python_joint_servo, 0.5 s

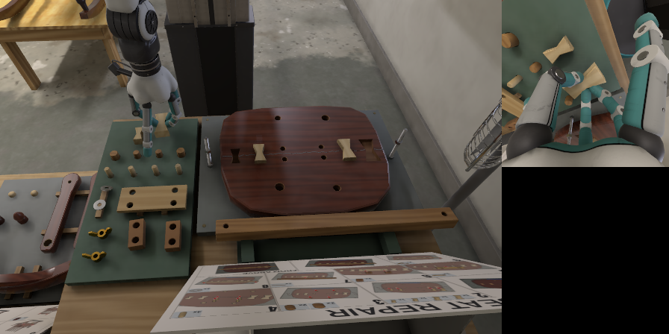R joints 18 46 130 0 4 -115, 390 -107 901, 0 0 -100, -11 99 0, 16, tips 0 -18 146, 98 -32 141, 8 13 145, -8 13 145, -101 -33 140. Torso joints 867. Base. Camera 958 70 1435, -61 4 -79, 6 100 1
arm.servo_j([0.314, 0.795, 2.277, 0.005, 0.070, -2.001])
arm.gripper.move(0.016)
arm.move_thumb(0.000, -0.018, 0.146)
arm.move_index(0.098, -0.032, 0.141)
arm.move_middle(0.008, 0.013, 0.145)
arm.move_ring(-0.008, 0.013, 0.145)
arm.move_little(-0.101, -0.033, 0.140)
torso.move(0.867)
base.move(0.000, 0.000, 0.000)

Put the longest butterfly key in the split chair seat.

arm.servo_j([0.079, 0.563, 2.356, -0.005, 0.222, -1.746])
arm.gripper.move(0.001)
arm.move_thumb(0.000, -0.008, 0.141)
arm.move_index(0.091, -0.029, 0.144)
arm.move_middle(0.009, 0.006, 0.142)
arm.move_ring(-0.007, 0.006, 0.142)
arm.move_little(-0.100, -0.033, 0.140)
